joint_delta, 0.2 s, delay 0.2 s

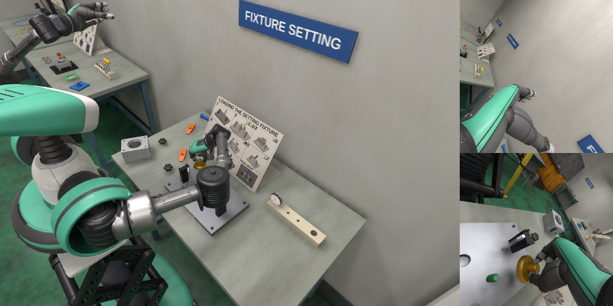R joints 89 22 -99 72 128 -64 -91, 488 22 119, 14 10 -98, -58 81 0, 7, tips 15 32 124, 15 63 125, 7 45 62, -10 43 56, -22 42 50. L joints 32 109 30 127 67 -80 143, 382 335 693, 96 -25 -10, -25 -97 -4, 96, tips 15 12 123, 21 -106 124, 4 -106 125, -13 -107 122, -28 -104 102. Torso joints 327. Base. Camera 8 -691 963, 50 53 -68, 73 -68 0

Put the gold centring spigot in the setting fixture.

R516509509515502487515493t501518494i503481493m500500500r500500500l501500500 L502499500501500499499500 B500500500
